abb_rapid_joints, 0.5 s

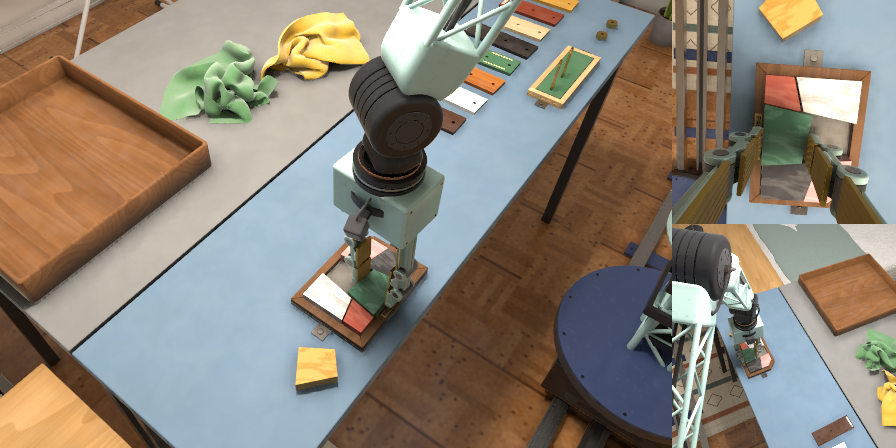R joints -54 48 106 0 27 148, 478 616 48, 0 0 -100, 100 -8 0, 53. Torso joints 155. Camera 224 1064 799, 38 -51 -77, -80 -60 0
MoveAbsJ [-54.0,47.8,105.5,0.0,26.9,148.3], vmax, fine, tool0;
g_MoveTo 53.2;
Set_torso [155.0];

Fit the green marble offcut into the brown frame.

MoveAbsJ [-54.1,48.2,105.6,0.0,26.4,148.4], vmax, fine, tool0;
g_MoveTo 50.7;
